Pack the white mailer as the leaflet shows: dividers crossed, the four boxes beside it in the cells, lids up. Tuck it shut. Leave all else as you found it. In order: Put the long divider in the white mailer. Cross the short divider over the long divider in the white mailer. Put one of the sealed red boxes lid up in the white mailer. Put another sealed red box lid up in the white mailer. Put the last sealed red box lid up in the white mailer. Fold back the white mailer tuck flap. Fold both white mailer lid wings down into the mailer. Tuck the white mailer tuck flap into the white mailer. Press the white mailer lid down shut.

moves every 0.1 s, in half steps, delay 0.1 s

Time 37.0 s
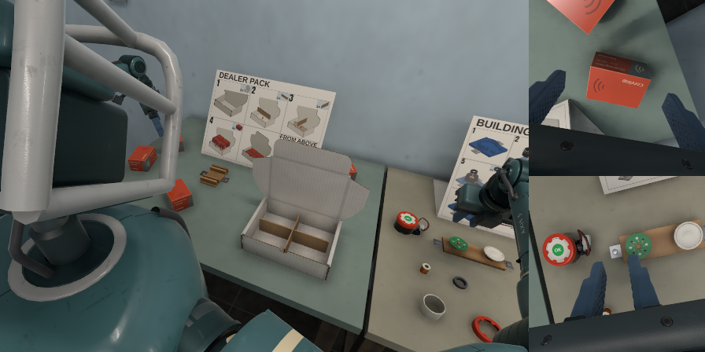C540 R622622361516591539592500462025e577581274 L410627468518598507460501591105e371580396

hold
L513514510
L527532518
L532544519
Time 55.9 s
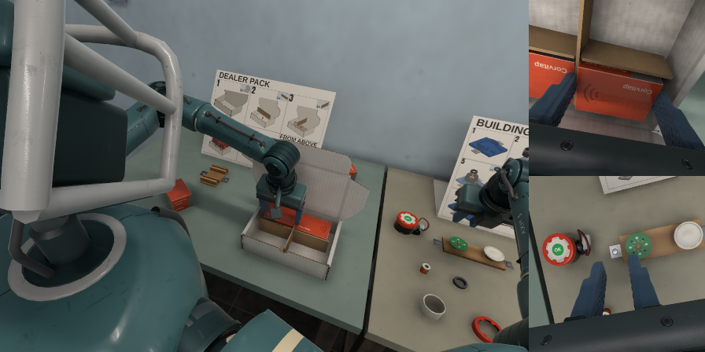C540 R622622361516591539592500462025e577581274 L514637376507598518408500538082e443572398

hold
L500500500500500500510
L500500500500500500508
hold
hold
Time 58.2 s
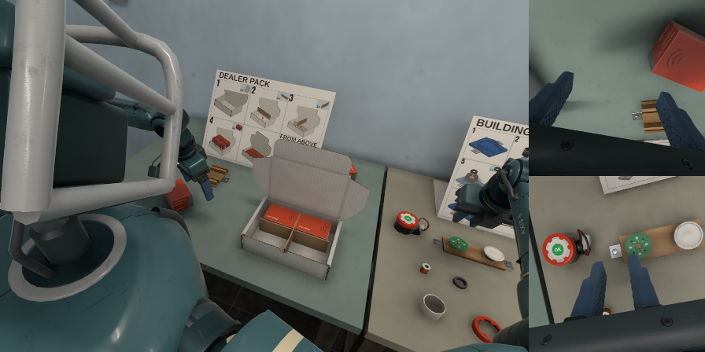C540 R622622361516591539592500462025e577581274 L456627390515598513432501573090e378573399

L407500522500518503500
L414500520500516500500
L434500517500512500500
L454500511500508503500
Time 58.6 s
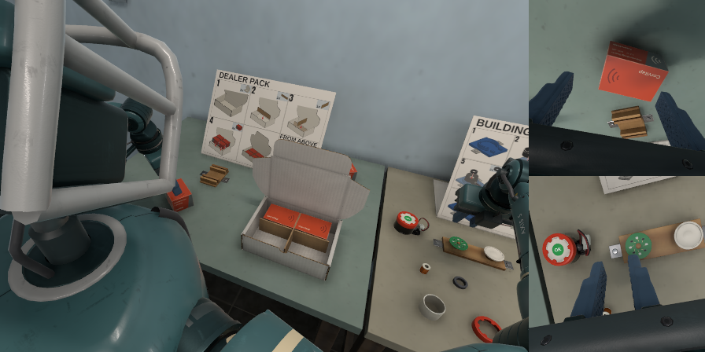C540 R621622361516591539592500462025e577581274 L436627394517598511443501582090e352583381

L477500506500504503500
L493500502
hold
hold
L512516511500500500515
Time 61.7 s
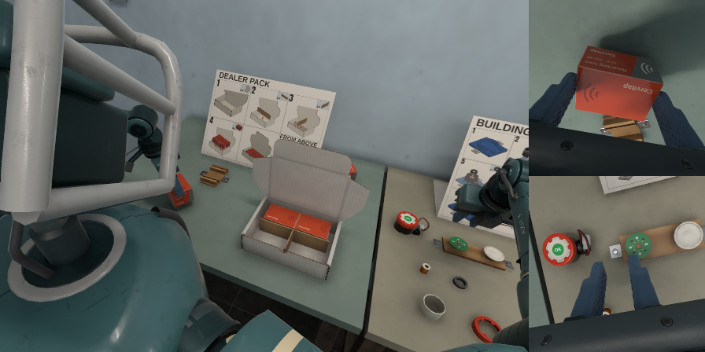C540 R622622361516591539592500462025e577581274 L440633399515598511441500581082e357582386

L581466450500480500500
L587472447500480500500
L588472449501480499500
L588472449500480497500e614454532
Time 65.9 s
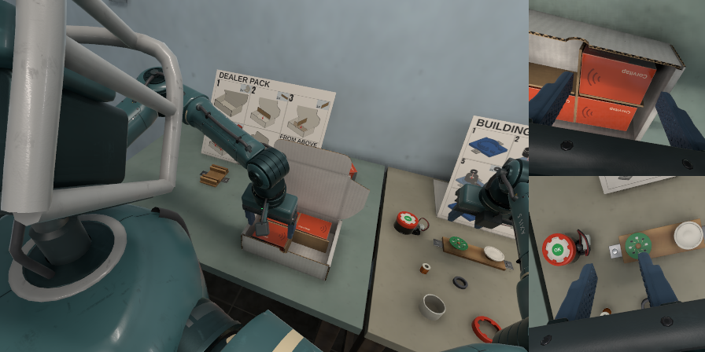C540 R622622361516591539592500462050e577581274 L506630360508598518408500538090e444563395

L468458475
R500500500 L470466477
L477476484
L489488492
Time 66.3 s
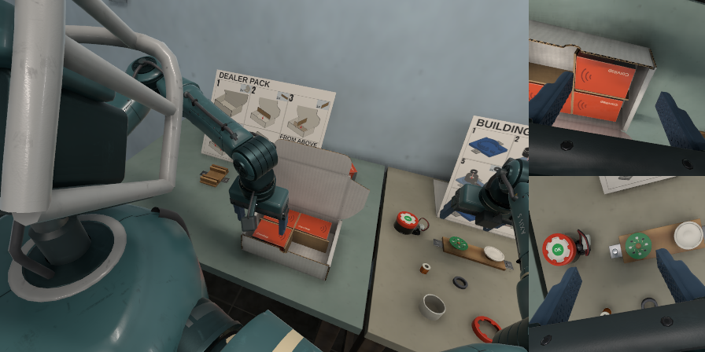C540 R622622361516591539592500462084e577581274 L500622355508598518408500538090e441557395

hold
L500500500
hold
B500500501
B500499508
B501498521
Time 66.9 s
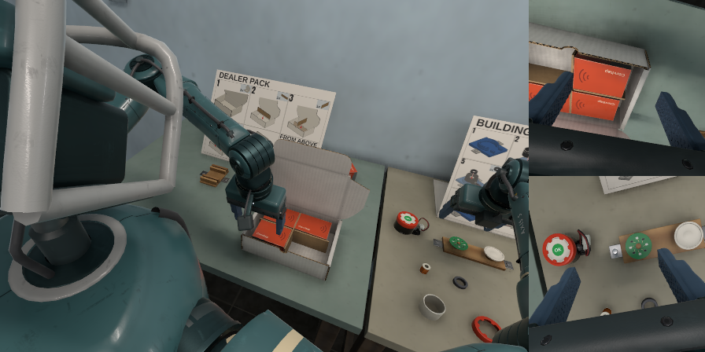C540 R622622361516591539592500462085e577581274 L499621355507598518408500538090e440556394

B501496536
B501495549
B502494559
B502493566
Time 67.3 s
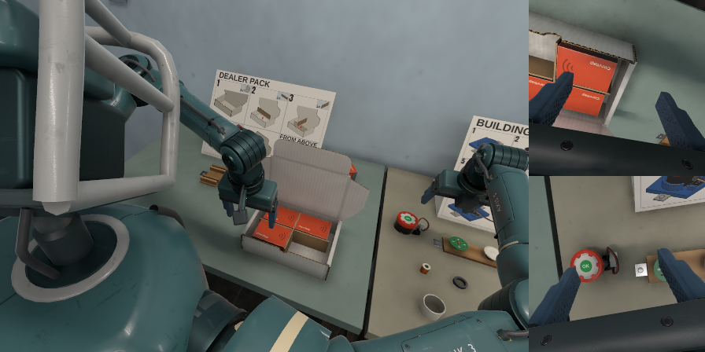C540 R614622377512591540596500471085e579581287 L493621359506598519404500529090e431556393

B502493572
B502493572
B503493568
B502494562
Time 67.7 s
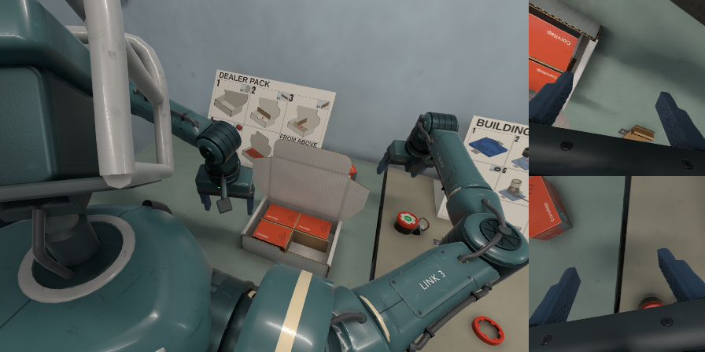C540 R591622413502591542600500495085e578581320 L478621367501598519400500505090e407556383

B502495553
B501496541
B501497527
B500499513
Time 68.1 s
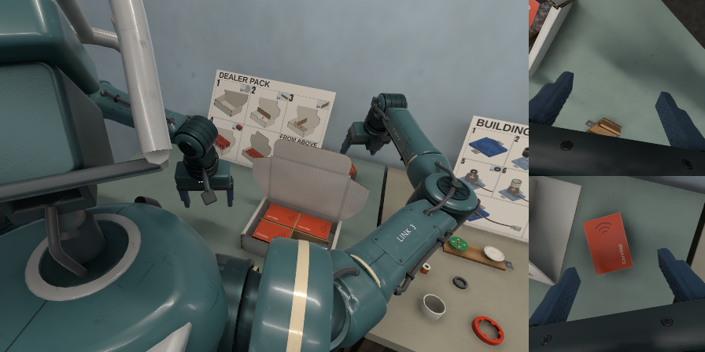C540 R572622433496591542600500510085e574581336 L467621369498598519400500490090e396556376

hold
hold
hold
hold
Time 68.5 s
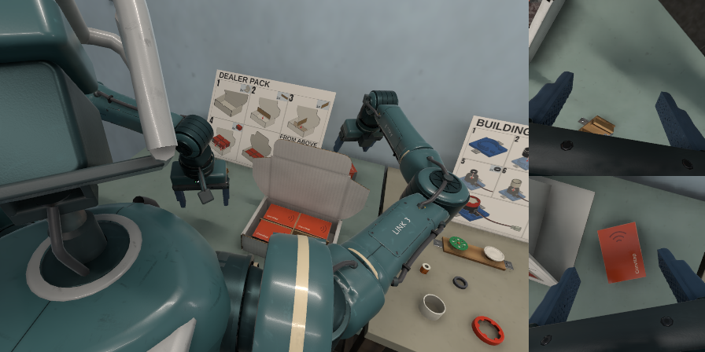C540 R571622434495591542599500511085e574581337 L466621369498598519401500489090e396556376

R500516506
R500534508
R500550511
R500554514
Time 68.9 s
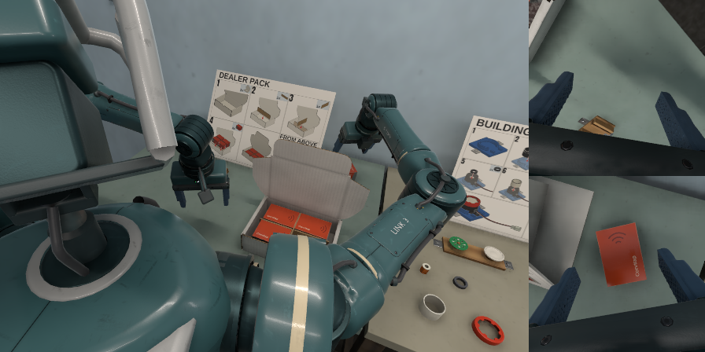C540 R571625435495591542599500511085e573583337 L466621370498598519401500489090e396556376

R500550511
R500542506
R500534503
R499526501
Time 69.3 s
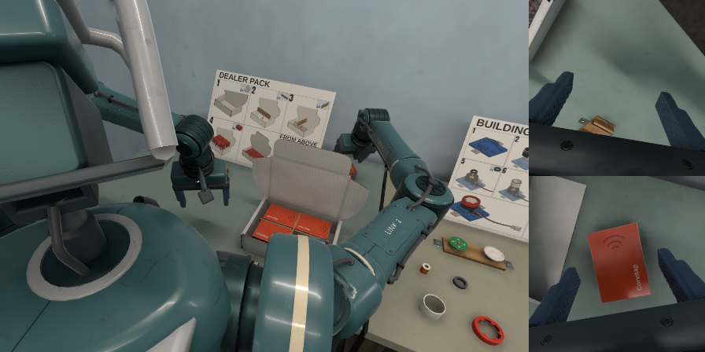C540 R571636437495591542599500511085e571587339 L466621370498598519401500489090e396556376

R500516500
hold
hold
hold
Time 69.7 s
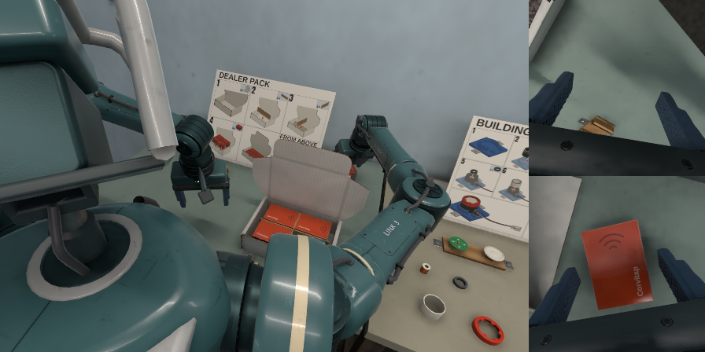C540 R571640437495591542599500511085e571589339 L466621370498598519401500489090e396556376

R500500500500500500469
hold
hold
hold
hold
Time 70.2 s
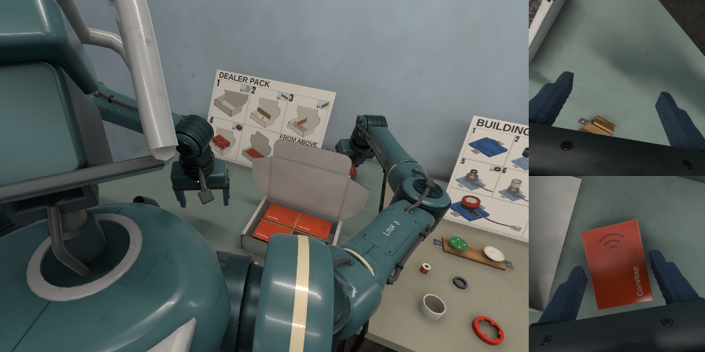C540 R571640437495591542599500511064e571589339 L466621370498598519401500489090e396556376

hold
hold
R500500500500500500495
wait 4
R501484493500498500500
R507468481500496500500
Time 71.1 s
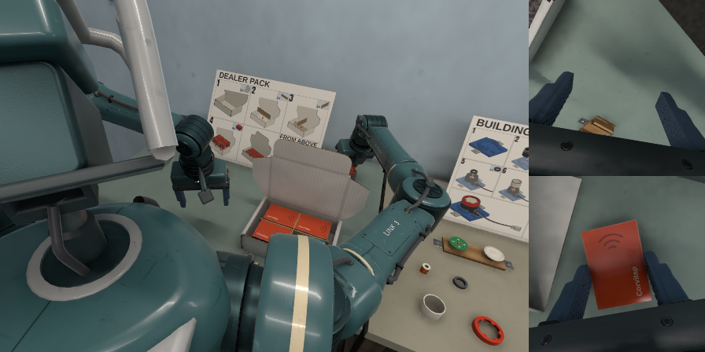C540 R571640437495591542599500511057e571589339 L466621370498598519401500489090e396556376

R520460456500490500500
R530460431500484500500
R534458416500480500500
R533456410500478500500
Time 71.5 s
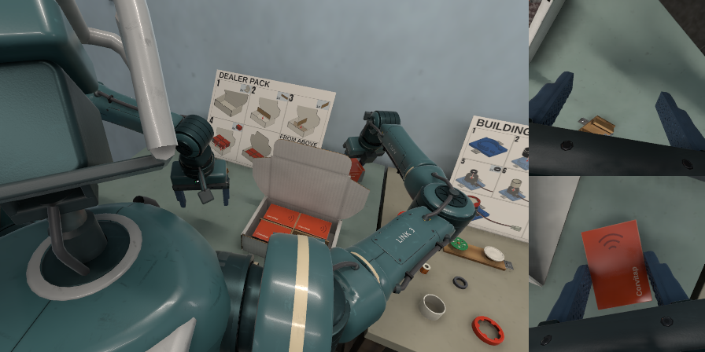C540 R575632428493591541598500518057e578586331 L466621370498598519401500489090e396556376

R533462407499478501500
R531468405499478501500
R526472403500478500500
R523478400500478500500
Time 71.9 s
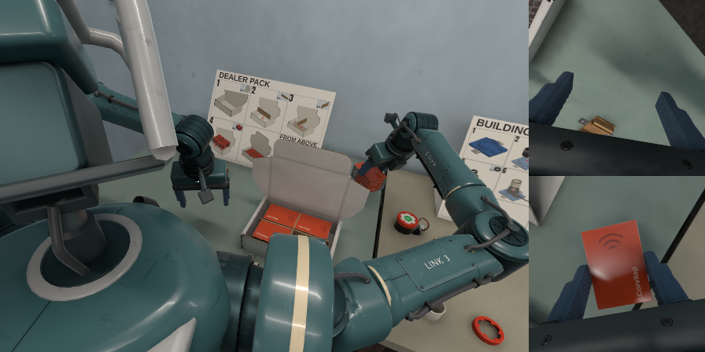C540 R582624408486591540594500534057e587584312 L466621370498598519401500489090e396556376

R520484398499478501500
R516488394499478501500
R510490394499476501500
R503494392499476501500
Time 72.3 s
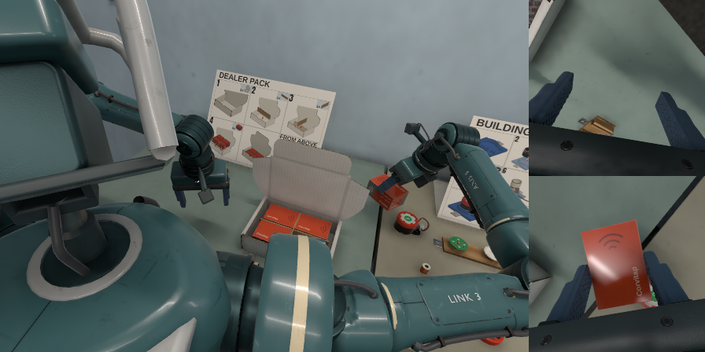C540 R586620383479590537586499550057e591584287 L466621370498598519401500489090e396556376

R491494394500476500500
R475494399499476499500
R457496403497476500500e483504420 Le500500500
R443498409499476501500e480508423
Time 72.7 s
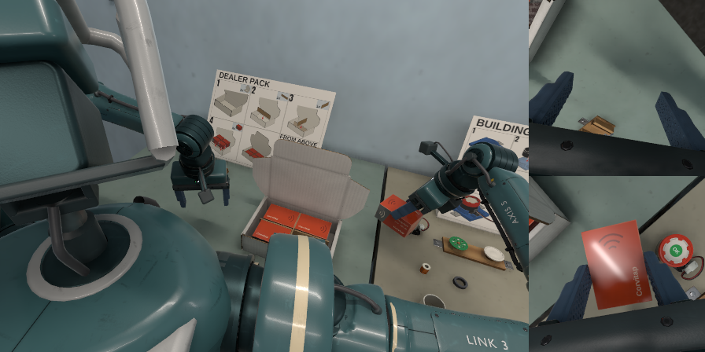C540 R583618361473591532576499565057e589583268 L466621370498598519401500489090e396556376

R428500419499476501500e479506435
R418500432499476501500e481504448
R406502454499474501500e490502473
R399506478499474501500e501502501
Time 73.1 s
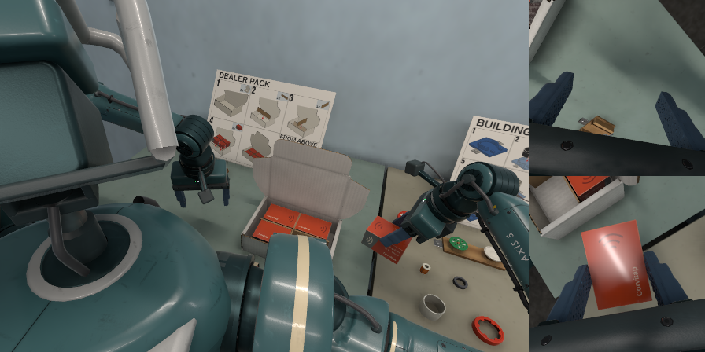C540 R569618346469591528565499576057e585584257 L466621370498598519401500489090e396557376

R397508504499476501500
R397508523500476503500
R403508532501478501500
R412508532500480500500
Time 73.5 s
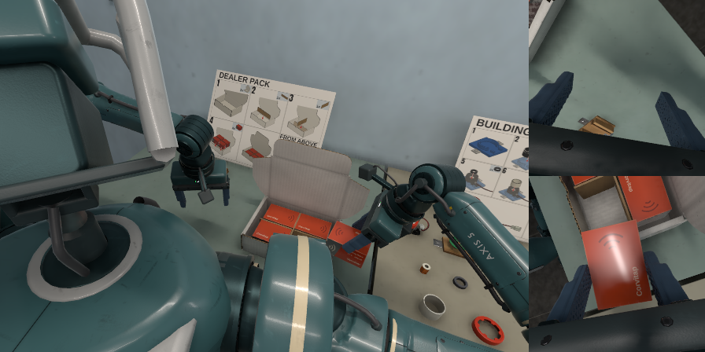C540 R547620345464591521550500587057e587584264 L466621370498598519401500489090e396557376

R428506526500484500500
R452504518501490501500
R475502509501496501500
R492500503
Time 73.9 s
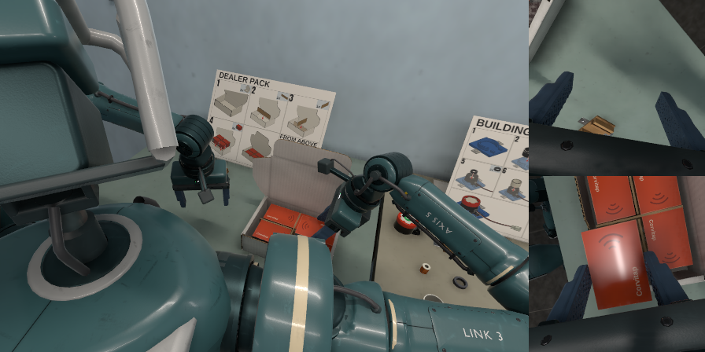C540 R531621351462591517539500592057e591584279 L466621370498598519401500489090e396557376

hold
hold
R501516499
R500534497
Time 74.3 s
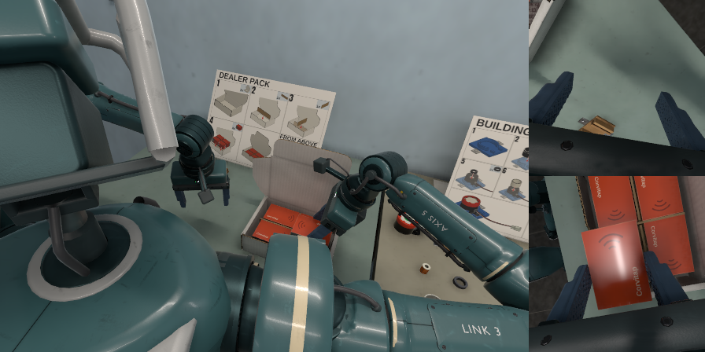C540 R530622351461591517539500592057e591584279 L466621370498598519401500489090e396557376

R499538499
R497532503
R496528507
R495526511
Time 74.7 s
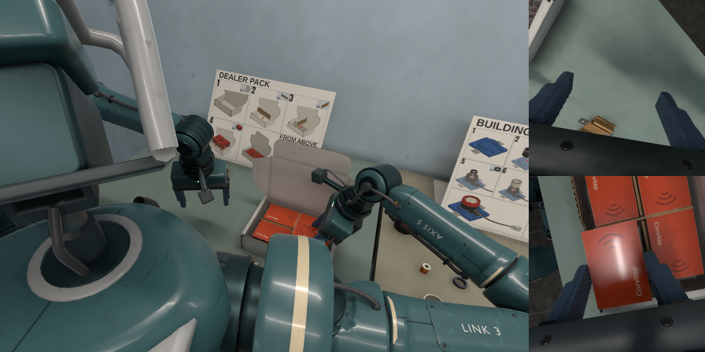C540 R530630352461591516539500592057e591584280 L466621370498598519401500489090e396557376

R496526510
R499526504
R500522500
R500516500
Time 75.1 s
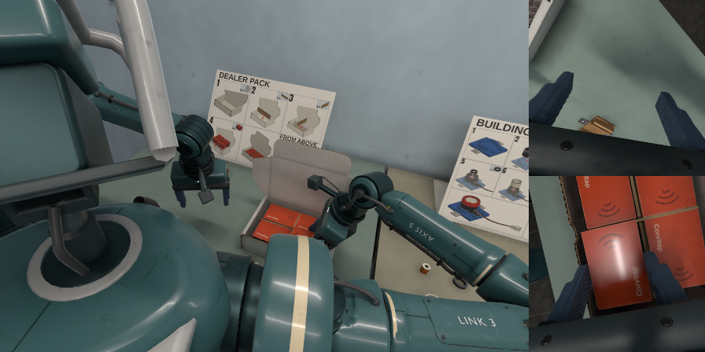C540 R529635353461591516539500592057e591585281 L466621370498598519401500489090e395557376

R500510500
hold
hold
hold
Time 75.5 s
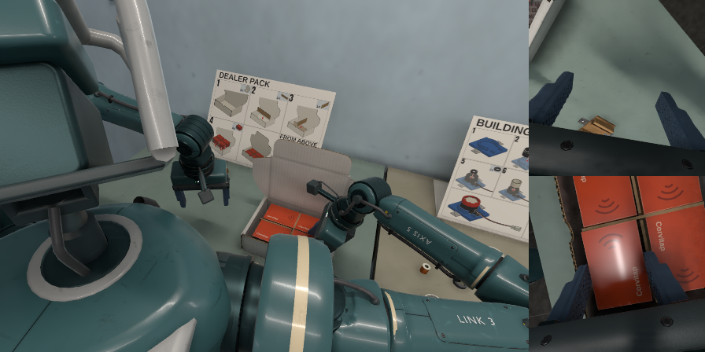C540 R529637353461591517539500592057e591585281 L466621370498598519401500489090e396557376

R500498500500498500510
R500498500500498500507
hold
hold
hold
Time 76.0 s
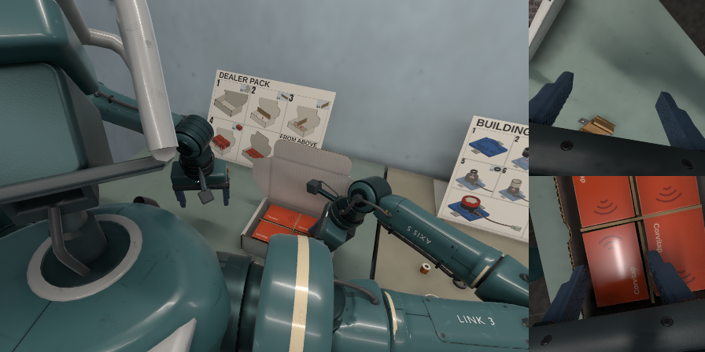C540 R529637353461591516538500592064e591585282 L466621370498598519401500489090e396557376

hold
hold
hold
R500482500 L489496517501512499460
